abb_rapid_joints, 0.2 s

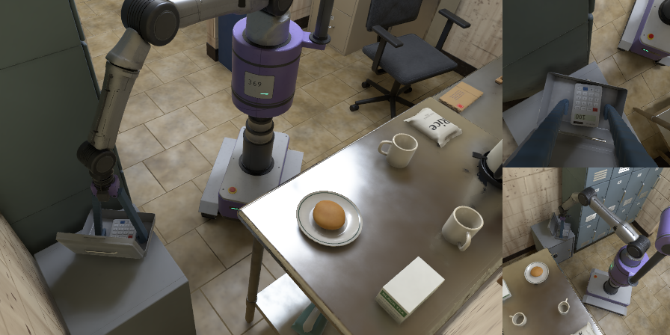R joints 26 74 73 4 31 -44, 797 -366 26, 5 1 -100, -24 97 0, 122. Torso joints 193. Camera 1485 209 1333, -66 -10 -75, -21 98 5
MoveAbsJ [26.4,74.2,72.6,3.7,31.1,-43.7], vmax, fine, tool0;
g_MoveTo 121.7;
Set_torso [193.4];

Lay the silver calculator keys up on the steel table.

MoveAbsJ [26.4,74.4,72.3,3.6,31.3,-43.6], vmax, fine, tool0;
g_MoveTo 89.7;
